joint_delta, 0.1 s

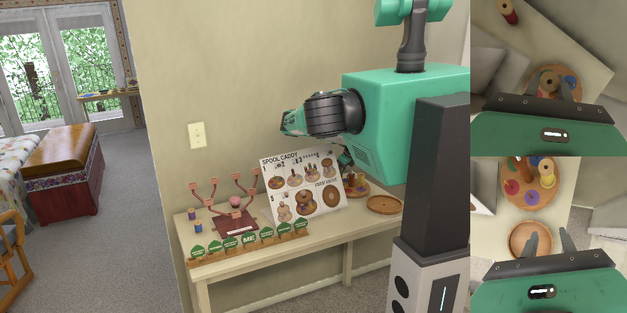R joints 9 57 -46 127 -150 64 32, 427 -252 111, 39 18 -90, 43 -90 1, 44. L joints 71 -5 -110 71 -126 78 120, 590 -91 97, 36 22 -91, 52 -85 0, 35. Torso joints 787. Base. Camera -795 676 849, 91 -17 -38, -21 -97 -9

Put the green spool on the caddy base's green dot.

L493496499487498492496466 B500500500
